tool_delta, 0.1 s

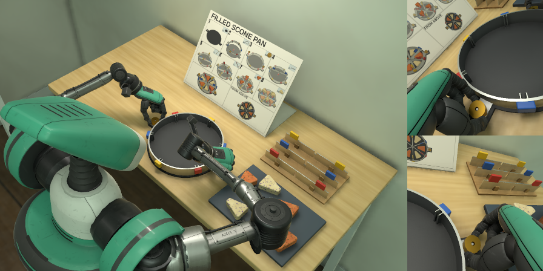R 68 1114 866, -4 97 23, 99 0 17, 13, tips 14 27 124, 15 67 125, 6 44 64, -10 42 56, -22 41 52. L -158 1115 1070, 4 97 -24, -98 -1 -18, 13, tips 15 -27 124, 16 -66 125, 7 -44 64, -10 -41 57, -22 -41 52. Base. Camera 2002, 1 75 67, 100 -1 0

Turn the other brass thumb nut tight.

R500501499504500485501t499499500i500501500m500499501r500500501l500499501 L500500499504500484499t501500500i500499500m500500502r500501502l500501501 B500500500
